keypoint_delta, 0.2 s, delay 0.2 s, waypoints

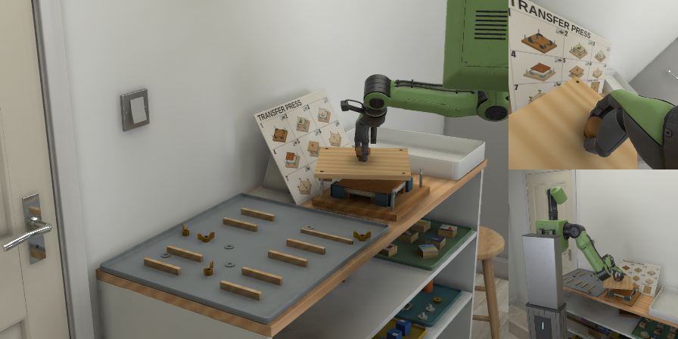R 279 617 1978, -2 100 -1, 1 1 100, 24, tips 15 27 124, 24 67 125, 6 65 125, -10 42 56. Base. Camera 766, -1 31 95, 100 2 0

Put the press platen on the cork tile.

R526513530490501522509500491t501514496i499492498m500493498r500499500 B500500501
